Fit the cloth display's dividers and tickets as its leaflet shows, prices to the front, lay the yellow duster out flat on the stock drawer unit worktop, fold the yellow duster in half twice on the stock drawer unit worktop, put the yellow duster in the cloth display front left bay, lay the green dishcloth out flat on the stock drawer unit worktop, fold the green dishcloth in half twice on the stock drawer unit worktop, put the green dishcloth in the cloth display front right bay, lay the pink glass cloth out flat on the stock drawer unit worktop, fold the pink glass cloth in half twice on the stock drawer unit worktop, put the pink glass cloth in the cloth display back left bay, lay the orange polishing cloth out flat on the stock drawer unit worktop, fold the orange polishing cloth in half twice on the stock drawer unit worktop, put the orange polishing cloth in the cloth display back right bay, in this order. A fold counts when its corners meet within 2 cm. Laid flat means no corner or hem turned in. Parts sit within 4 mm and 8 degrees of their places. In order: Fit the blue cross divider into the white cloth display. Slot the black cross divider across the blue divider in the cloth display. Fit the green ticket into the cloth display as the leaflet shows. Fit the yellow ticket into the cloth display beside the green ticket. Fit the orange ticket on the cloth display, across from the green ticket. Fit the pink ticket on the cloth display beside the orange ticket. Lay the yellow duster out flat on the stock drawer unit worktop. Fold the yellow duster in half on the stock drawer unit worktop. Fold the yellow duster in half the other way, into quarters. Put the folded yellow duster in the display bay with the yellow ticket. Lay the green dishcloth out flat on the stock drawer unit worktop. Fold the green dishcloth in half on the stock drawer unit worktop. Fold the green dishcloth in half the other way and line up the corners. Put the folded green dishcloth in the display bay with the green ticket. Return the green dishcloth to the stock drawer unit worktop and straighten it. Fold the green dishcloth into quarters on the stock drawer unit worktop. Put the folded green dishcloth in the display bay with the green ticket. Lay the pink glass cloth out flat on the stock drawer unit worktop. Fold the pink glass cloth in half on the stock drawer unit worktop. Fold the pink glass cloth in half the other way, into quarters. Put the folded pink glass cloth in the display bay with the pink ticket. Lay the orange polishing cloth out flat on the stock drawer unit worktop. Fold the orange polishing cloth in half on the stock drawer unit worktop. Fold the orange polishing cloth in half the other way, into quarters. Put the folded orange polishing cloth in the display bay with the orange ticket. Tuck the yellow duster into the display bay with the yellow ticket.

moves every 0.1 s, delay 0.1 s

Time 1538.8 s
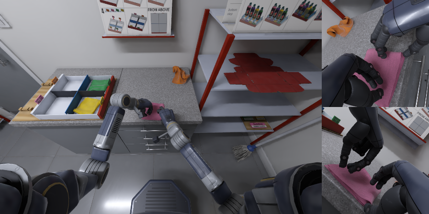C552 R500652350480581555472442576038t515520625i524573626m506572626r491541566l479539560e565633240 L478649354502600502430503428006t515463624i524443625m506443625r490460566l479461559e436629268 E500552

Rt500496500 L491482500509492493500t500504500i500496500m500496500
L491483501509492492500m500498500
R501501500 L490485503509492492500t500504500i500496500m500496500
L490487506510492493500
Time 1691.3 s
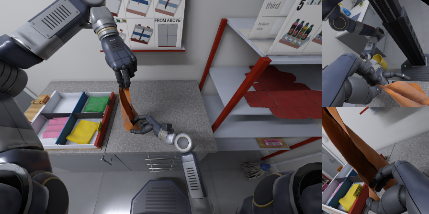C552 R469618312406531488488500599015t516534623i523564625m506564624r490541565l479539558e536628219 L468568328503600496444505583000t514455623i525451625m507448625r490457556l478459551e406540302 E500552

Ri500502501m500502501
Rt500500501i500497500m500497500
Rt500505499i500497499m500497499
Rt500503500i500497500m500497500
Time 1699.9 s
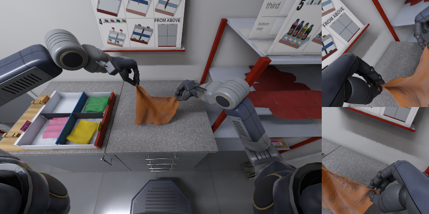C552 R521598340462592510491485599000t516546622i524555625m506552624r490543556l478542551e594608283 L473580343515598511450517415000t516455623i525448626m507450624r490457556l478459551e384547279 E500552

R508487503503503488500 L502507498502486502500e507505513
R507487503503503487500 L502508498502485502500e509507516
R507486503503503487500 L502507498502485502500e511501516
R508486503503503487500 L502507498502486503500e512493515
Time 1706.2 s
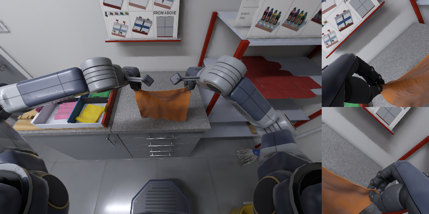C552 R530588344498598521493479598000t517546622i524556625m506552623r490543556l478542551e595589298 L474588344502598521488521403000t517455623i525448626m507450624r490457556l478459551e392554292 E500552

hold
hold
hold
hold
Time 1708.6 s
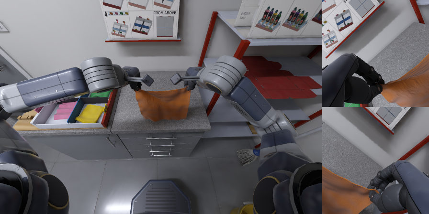C552 R530588344498598520493479598000t517546622i524556625m506552623r490543556l478542551e595589298 L474588343502598521488521403000t517455623i525448626m507450624r490457556l478459551e392554292 E500552

hold
hold
hold
hold
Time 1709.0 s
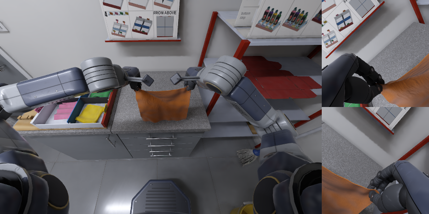C552 R530588344498598520493479598000t517546622i524556625m506552623r490543556l478542551e595589298 L474588343502598521488521403000t517455623i525448626m507450624r490457556l478459551e392554292 E500552

hold
hold
hold
hold
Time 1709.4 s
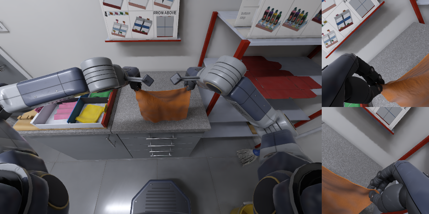C552 R530588344498598520493479598000t517546622i524556625m506552623r490543556l478542551e595589298 L474588343502598521488521403000t517455623i525448626m507450624r490457556l478459551e392554292 E500552

hold
hold
hold
hold
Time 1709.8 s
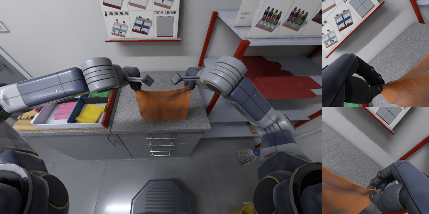C552 R530588344498598520493479598000t517546622i524556625m506552623r490543556l478542551e595589298 L474588343502598521488521403000t517455623i525448626m507450624r490457556l478459551e392554292 E500552

hold
hold
hold
hold
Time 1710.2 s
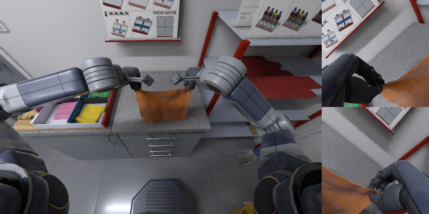C552 R530588344498598520493479598000t517546622i524556625m506552623r490543556l478542551e595589298 L474588343502598521488521403000t517455623i525448626m507450624r490457556l478459551e392554292 E500552

hold
hold
hold
hold
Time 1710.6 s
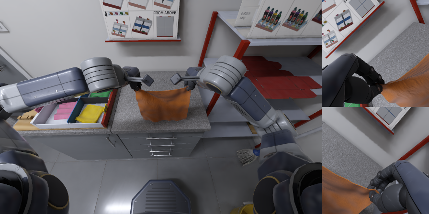C552 R530588344498598520493479598000t517546622i524556625m506552623r490543556l478542551e595589298 L474588343502598521488521403000t517455623i525448626m507450624r490457556l478459551e392554292 E500552

hold
hold
hold
hold
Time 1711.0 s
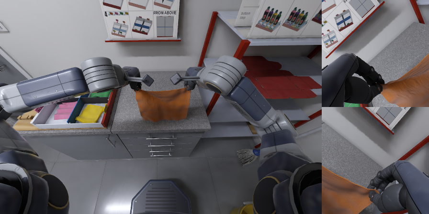C552 R530588344498598520493479598000t517546622i524556625m506552623r490543556l478542551e595589298 L474588343502598521488521403000t517455623i525448626m507450624r490457556l478459551e392554292 E500552

hold
hold
hold
R500500493 L500500493
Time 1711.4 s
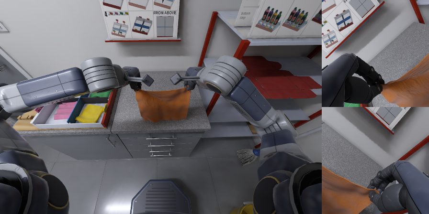C552 R530588344498598520493479598000t517546622i524556625m506552623r490543556l478542551e595589298 L474588343502598521488521403000t517455623i525448626m507450624r490457556l478459551e392554292 E500552

R499502487 L499502487
R499503481e506497497 L498503481
R499504477499499500500e511490497 L497504477499499500500
R499504475e512487497 L498504475
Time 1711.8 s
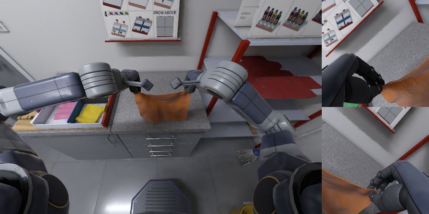C552 R529589338498598521493479598000t517546622i524556625m506552623r490543556l478542551e597588297 L474589338502598521488521403000t517455623i525448626m507450624r490457556l478459551e391555291 E500552

R499505475e510487498 L498505474
R499506476499500500500e509486498 L499506475499500501500
R499507478e509486498 L499508477
R499512482498499500500e510489495 L499513482498500500500
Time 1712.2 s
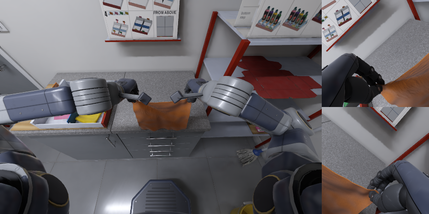C552 R529591329498598520493480598000t517546622i524556625m506552623r490543556l478542551e601583297 L473591328502598520489520403000t517455623i525448626m507450624r490457556l478459551e390555290 E500552

R500519486e511494491 L500519486498500500500
R500521488498500500500e508501491 L501521488498500500500
R500521489498500500500 L501522489498500501500
R500522493498500499500 L500523493498500501500
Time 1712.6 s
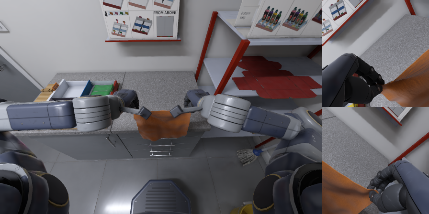C552 R529599323498598517492483598000t517546622i524556625m506552623r490543556l478542551e605581294 L473599322502598517489517402000t517455623i525448626m507450624r490457556l478459551e390558290 E500552

R500523498498500500500 L500522497498500500500e499509498
R500523503 L499522502
R500522506499500500500 L500522507
R500520510 L500520511499500500500
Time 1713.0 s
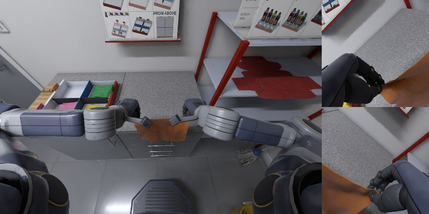C552 R529609322498599515492485599000t517546622i524556625m506552623r490543556l478542551e607587289 L473609321502599515489515402000t517455623i525448626m507450624r490457556l478459551e390563290 E500552

R501518515 L499517514
R501515518 L499514517e502504500
R500511520500500500500 L500512520e502503502
R500510520 L501511521e503504502
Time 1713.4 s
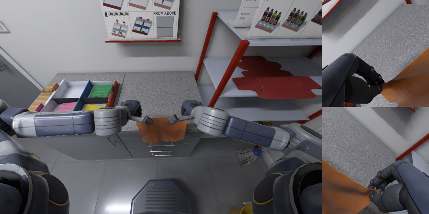C552 R529617328499599514492486599000t517546622i524556625m506552623r490543556l478542551e608590286 L472617327502599513489514402000t517455623i525448626m507450624r490457556l478459551e390566289 E500552

R500511520e497505498 L501511521e503504503
R500512520e497506499 L500511521
R500512521500500500500 L499512520500500500500
R500511521 L499512520
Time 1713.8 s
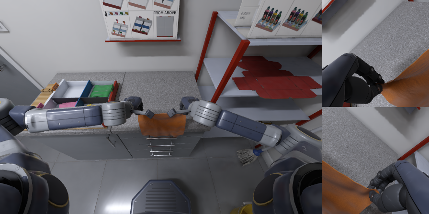C552 R529623339499599513492487599000t517546622i524556625m506552623r490543556l478542551e606591286 L472623338501599513489513402000t517455623i525448626m507450624r490457556l478459551e391568290 E500552

R500512520499500500500 L500513520499500500500
R500512520 L500512520
R501513520499500500500 L500512520499500500500
R500513519e495500505 L500512519e507502507
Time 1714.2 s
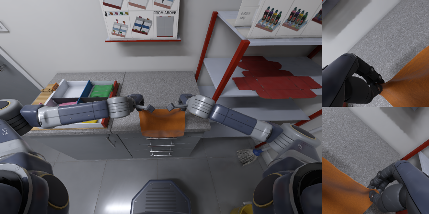C552 R529629348499599512492488599000t517546622i524556625m506552623r490543556l478542551e604593288 L472629347501599512489512401000t517455623i525448626m507450624r490457556l478459551e394571292 E500552

R499512519499500501500e495499506 L500512519499500500500
R500512519e494500507 L500512520
R500512520500500500500 L500513520
R500512520 L500513520500499500500
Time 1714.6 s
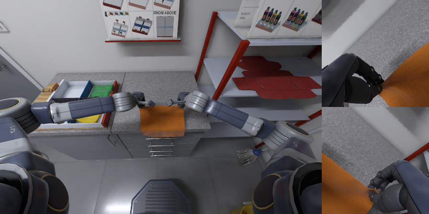C552 R528635357499600510492490599000t517546622i524556625m506552623r490543556l478542551e601592290 L472635357501599510489510401000t517455623i525448626m507450624r490457556l478459551e397573295 E500552

R500512520500500500500 L500513519
R500513520 L500513519500500500500
R500513520500500500500 L500513520e511502509
R499513520 L500512520499500500500
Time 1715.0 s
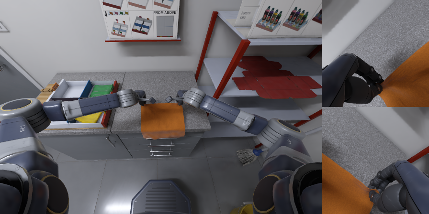C552 R528640367499600509492491599000t517546622i524556625m506552623r490543556l478542551e598593293 L472641366501600509489509401000t517455623i525448626m507450624r490457556l478459551e401575298 E500552

R499512520500500500500e489498510 L500511520
R500510520e489496510 L500509521
R501508521500500500500e488496511 L500507522
R501507522 L500507522500500500500
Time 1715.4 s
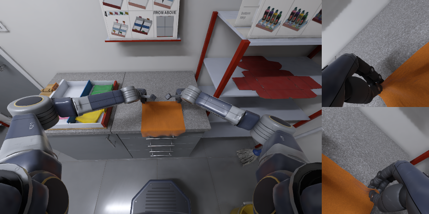C552 R528646376499600508491492599000t517546622i524556625m506552623r490543556l478542551e593593297 L472646375501600508489508401000t517455623i525448626m507450624r490457556l478459551e406576302 E500552

R500506523499501500500 L500507522
R500506523 L500507523500500500500
R500506522500500500500 L500506523
R501505522 L500505523500500500500
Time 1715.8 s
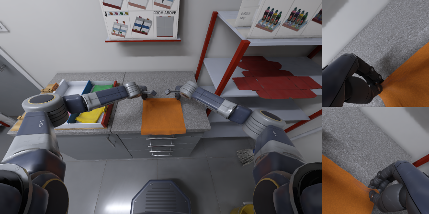C552 R528650386500600506492494599000t517546622i524556625m506552623r490543556l478542551e587592302 L472650386501600507489507401000t517455623i525448626m507450624r490457556l478459551e413577305 E500552

R500504522 L500504522
R500503517e486494510 L500502517e516500508
R500501511 L500501511e512499506
R500499505 L500499505
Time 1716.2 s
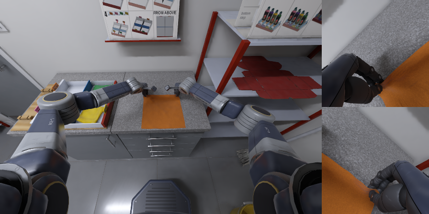C552 R528652395500600506492494599000t517546622i524556625m506552623r490543556l478542551e581589306 L472651394501600507489507401000t517455623i525448626m507450624r490457556l478459551e419578308 E500552

L500499500
hold
hold
hold
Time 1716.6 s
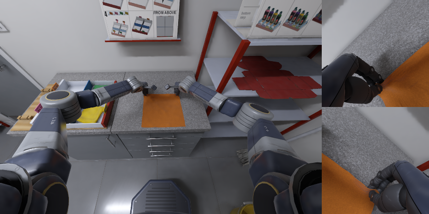C552 R528651396499600507492493599000t517546622i524556625m506552623r490543556l478542551e581589306 L472651396501600507489507401000t517455623i525448626m507450624r490457556l478459551e419578309 E500552

R500500499
L500499499
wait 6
R499499498
hold
hold
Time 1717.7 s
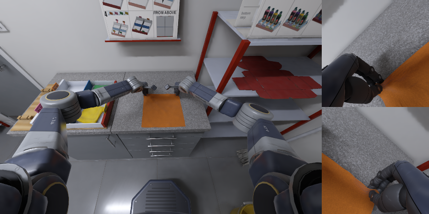C552 R528651396499600507492493599000t517546622i524556625m506552623r490543556l478542551e581589306 L472651396501600507489507401000t517455623i525448626m507450624r490457556l478459551e419578308 E500552

hold
R500501500 L500501499
R501502501 L500502500
R500501501t500506497i498493497m500498498r500499502l500499501 L500502501t500490496i497507497m499503498r500501502l501500501
R500500502t499496501i499500499m500504501r500498506l501499503 L501501501t499499499i498501499m499498500r500502505l501502503
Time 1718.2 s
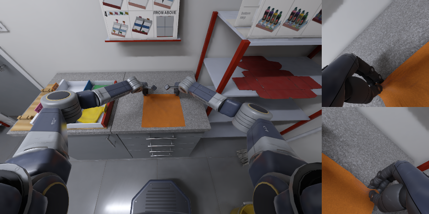C552 R528652397500600507492493599000t517546622i524556625m506552623r490543556l478542551e580590306 L472652396501600507489507401000t517455623i525448626m507450624r490457556l478459551e420578309 E500552

R500500503t498485503i499507500m500511502l501497506 L501500502t498514501i499489499m499487501r500504507l501502507
R501499504t498487503i499504500m500508502l501498507 L500499503t499508501i499497499m500494501r500502507
R500498504t499481502i500512500m500514501r500500502 L500499504t499516501i499489499m500487501
R500498504t500494500i500503500m500504500r500500502 L500498504t500506500i499496500m500496500r500500502l500500502
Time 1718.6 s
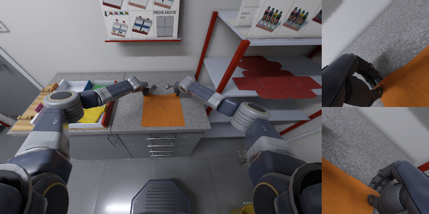C552 R528652399499600507492493599012t515534624i523561625m506561625r490541562l479539558e578589307 L472652398501600507489507401007t515464624i524441625m506442625r490460564l479461558e421578309 E500552

R500496504t500492500i500508500m500508500r500500502l500500501 L500496504t500512500i500489500m500489500r500500502
R500493503m500504500r500500502l500500501 L500493503t500507500
R500491502t500496500r500500502 L500491502
R500489501r500500502 L500488500
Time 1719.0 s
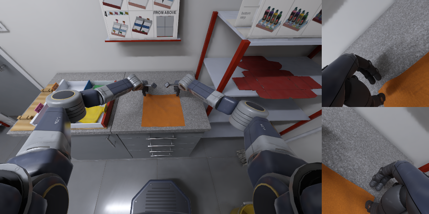C552 R528651401499600507492493599030t515524624i523570625m506570625r490541564l479539559e577588308 L472651400501600507489507401030t515475624i524431625m506430625r490460566l479461559e422578310 E500552

R500486499 L500485499
R500484497i500499500m500499500 L500484497m500501500
R500484495 L500485495i500501500e497490501
R500485495 L500486495
